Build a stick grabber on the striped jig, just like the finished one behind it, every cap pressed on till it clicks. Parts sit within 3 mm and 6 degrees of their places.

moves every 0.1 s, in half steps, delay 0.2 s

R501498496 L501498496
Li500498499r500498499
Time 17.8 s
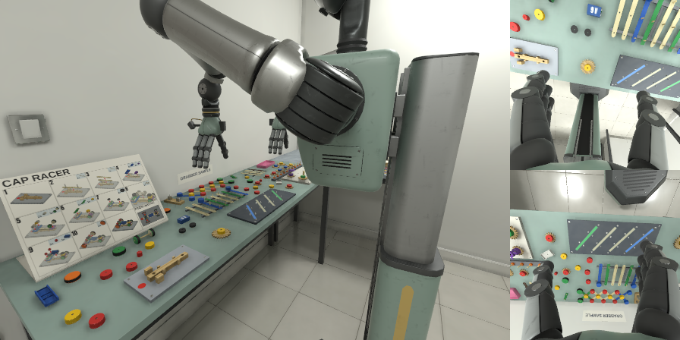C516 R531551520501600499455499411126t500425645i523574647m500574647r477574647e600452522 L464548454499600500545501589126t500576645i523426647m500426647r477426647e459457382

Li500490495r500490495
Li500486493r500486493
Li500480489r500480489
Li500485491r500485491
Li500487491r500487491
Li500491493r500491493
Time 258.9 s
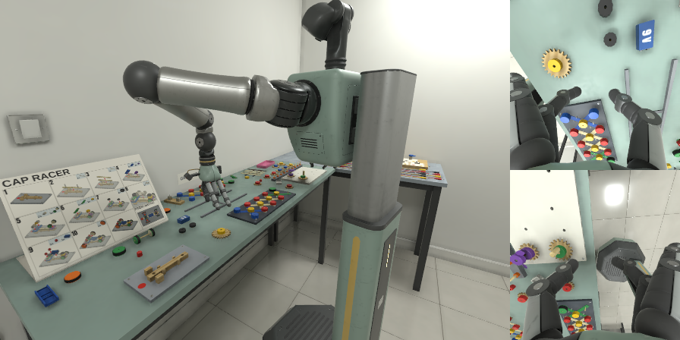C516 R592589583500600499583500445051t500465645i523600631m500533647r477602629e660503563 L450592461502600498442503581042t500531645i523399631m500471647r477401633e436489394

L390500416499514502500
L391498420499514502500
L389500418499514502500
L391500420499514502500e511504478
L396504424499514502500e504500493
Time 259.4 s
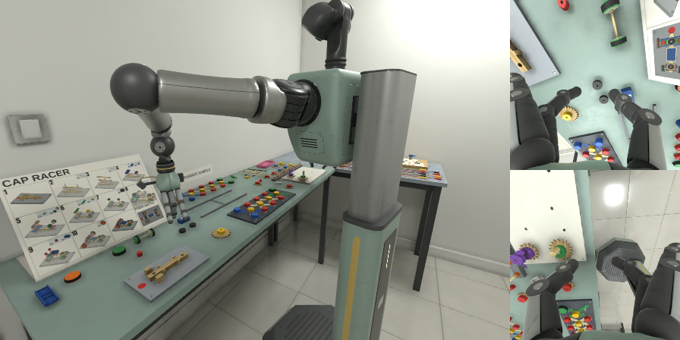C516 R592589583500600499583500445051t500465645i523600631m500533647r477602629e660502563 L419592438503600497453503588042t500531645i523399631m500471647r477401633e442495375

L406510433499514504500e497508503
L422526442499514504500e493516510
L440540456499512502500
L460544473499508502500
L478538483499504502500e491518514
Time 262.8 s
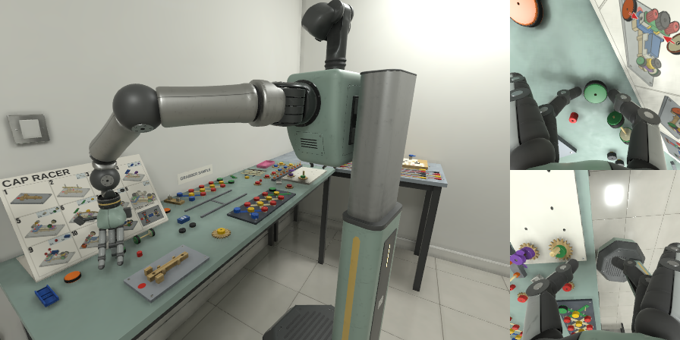C516 R592589583500600500583500445051t500465645i523600631m500533647r477602629e660503563 L389611417501600497467503594036t500527645i523400631m500474647r477402633e440503379

L502496501t500474489i500501501m500538481r500499500
L502486501t500466483i500505504m500548470r500503502
L504472501t500471486i500507505m500542476r500505504
L513448506500498500500t500472488i500507505m500541479r500506505
L526428518500496500500t500474489i500507505m500539480r500507505
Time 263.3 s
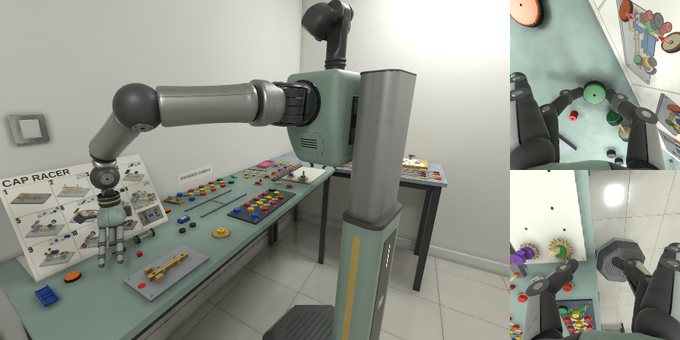C516 R592589583500600500583500445051t500465645i523600631m500533647r477602629e660503563 L389608417501600497467503594030t500524644i523405635m500476646r477404635e440502378

L553430539500492500500t500475490i500507504m500539481r500505503
L580442560500490500500i500507504m500538482r500503502
L598460574500488500500t500476490i500505503r500504502
L609478582501488498500i500506503r500505503
L614490585499488497500t500476491m500537483e484488533
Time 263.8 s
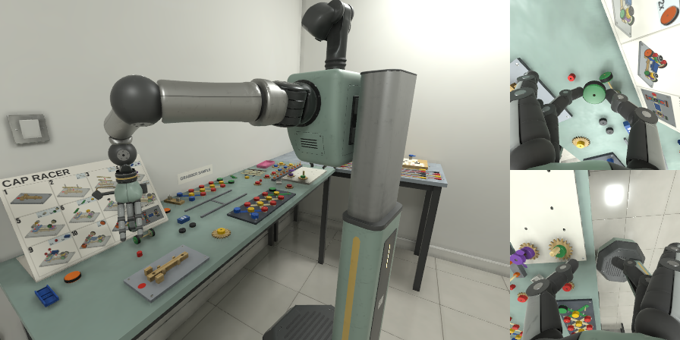C516 R592589583500600500583500445051t500465645i523600631m500533647r477602629e660503563 L408592432500600497458503591031t500524644i523415642m500476646r477413641e443499373

L614496585499486497500t500477491r500504502e477486547
L612498585501486498500i500503501m500536483e475492559
L612500585501488498500e472490571
L615500588501488498500i500503501r500503501e470486589
L615500588501488498500e472476604
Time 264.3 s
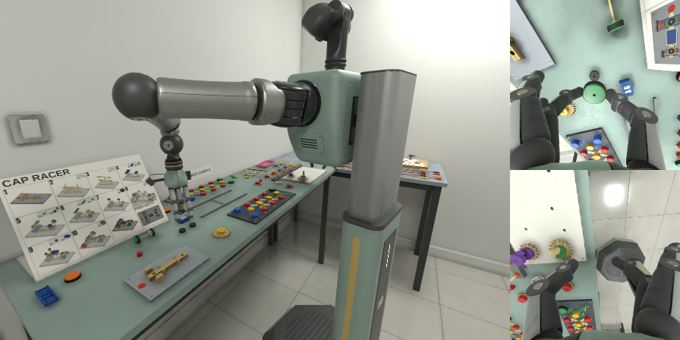C516 R592589583500600500583500445051t500465645i523600631m500533647r477602629e660503563 L439591455501600497448503585031t500524644i523421645m500476646r477418643e437497386

L614498585501486498500r500503501e480478619
L612498585501486498500e488484628
L613500583501488498500e498492635
L613498583501488498500e514480645
L611498582501486498500e527482644
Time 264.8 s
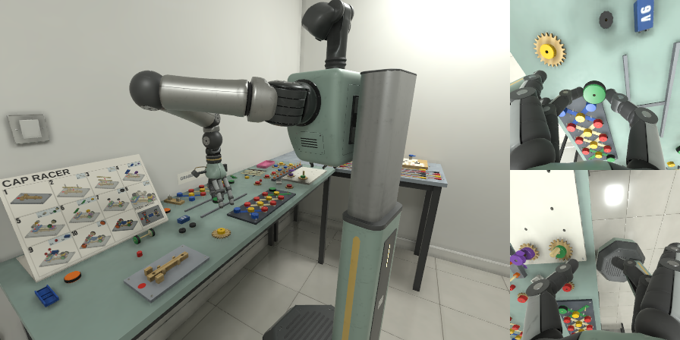C516 R592589583500600499583500445051t500465645i523600631m500533647r477602629e660502563 L467591477502600497439504579031t500524644i523423645m500476646r477421645e433492419

L610498584502486501500e537494639
L608498584502488501500e550506635
L611498582501488498500e561510628
L611498582501486498500e573494621
L613498583501486498500e591488618
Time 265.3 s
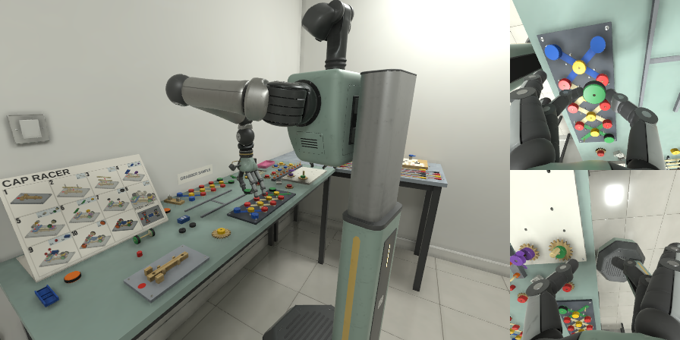C516 R592589583500600499583500445051t500465645i523600631m500533647r477602629e660503563 L497591500502600497430503571031t500524644i523423645m500476646r477422645e445490458

L611498582502488501500e593494604
L607498581502488501500
L602500577501488498500
L595506571501488498500
L578522558502490501500
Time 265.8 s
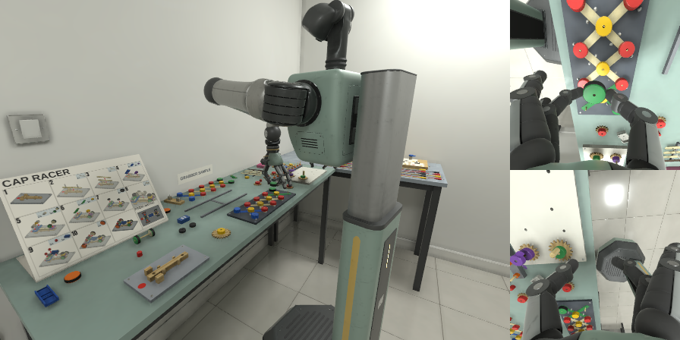C516 R592589583500600499583500445051t500465645i523600631m500533647r477602629e660503563 L528592523503600497422504562031t500524644i523423645m500476646r477422645e470491486

L560536544502490501500
L541542529503492499500
L522540515503496499500
L509526505
L503512499
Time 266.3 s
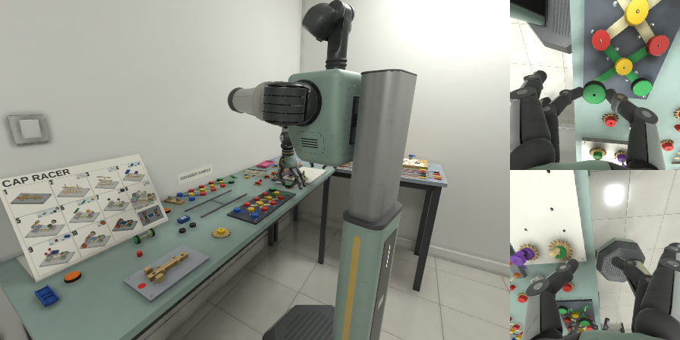C516 R592589583500600499583500445051t500465645i523600631m500533647r477602629e660503564 L543601535503600498417504556031t500524644i523423645m500476646r477422645e486499495

hold
L499500497
hold
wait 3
L499498496
L500498494
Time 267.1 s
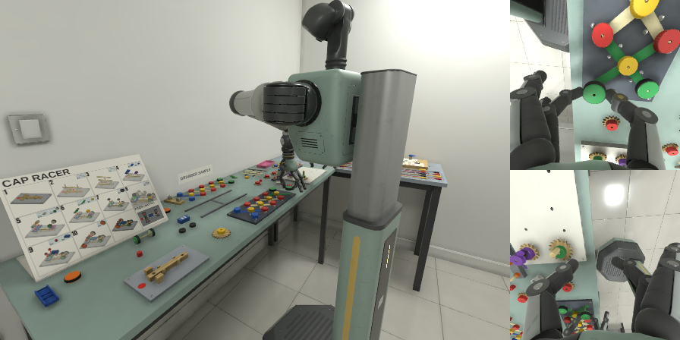C516 R592589583500600499583500445051t500465645i523600631m500533647r477602629e660503563 L543603535503600498417504556031t500524644i523423645m500476646r477422645e487500495

hold
hold
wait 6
L494502498
L492506500
L494508500
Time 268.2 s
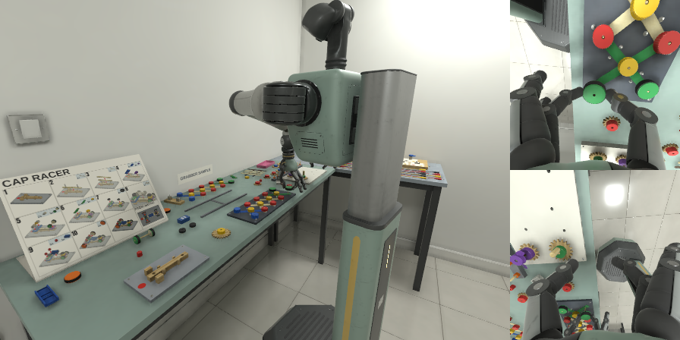C516 R592589583500600499583500445051t500465645i523600631m500533647r477602629e660503563 L543603535503600498417504556031t500524644i523423645m500476646r477422645e486501495

L496510499
L499512497
L501512496
L501512496
L499512497
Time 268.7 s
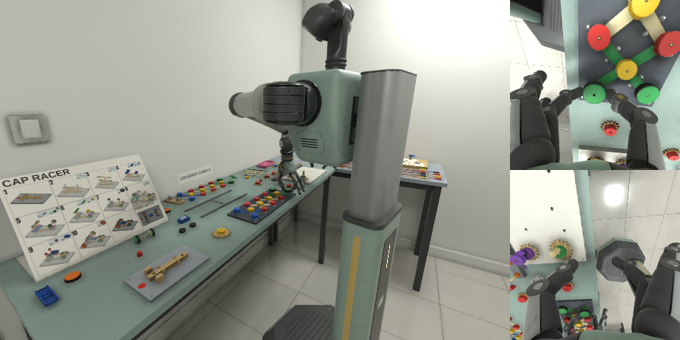C516 R592589583500600499583500445051t500465645i523600631m500533647r477602629e660503563 L542607535503600498417504556031t500524644i523423645m500476646r477422645e486503495

L499510497
L501508498
hold
hold
L499512496e507504504
